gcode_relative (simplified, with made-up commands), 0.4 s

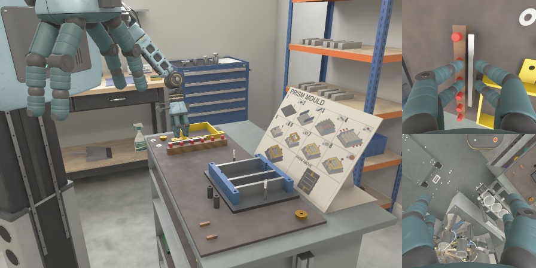R 428 -196 456, 0 0 -100, 0 100 0, 112, tips 19 -66 131, 19 66 131, -19 66 131, -19 -66 131. L 85 547 77, 21 -19 -96, -70 65 -29, 15, tips 19 15 131, 19 -15 131, -19 -15 131, -19 16 130. Base. Camera 709 -457 539, -44 82 -37, 89 46 -3

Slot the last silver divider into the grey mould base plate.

T1 G91 G1 X0.2 Y0.3 Z0.0
T2 G91 G1 X-2.4 Y1.3 Z-18.4 A0.0 B0.0 C0.0 S14.2
T2 M100 (thumb) 0.0 -0.2 0.0
T2 M100 (index) 0.0 -1.8 0.5
T2 M100 (middle) 0.0 -2.3 0.5
T2 M100 (ring) 0.0 -1.1 0.0
